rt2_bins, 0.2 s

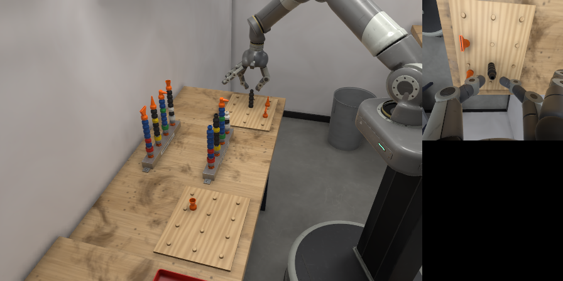R 373 -591 113, 5 -2 -100, 92 -40 5, 30, tips 0 -28 176, 30 123 158, 0 25 178, -30 124 157. Base. Camera 708 776 840, -8 -80 -60, -99 12 -2

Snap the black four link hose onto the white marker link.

0 128 128 118 128 128 128 205 128 128 128 128 128 128 128 128 128 128 128 128 128 128 128
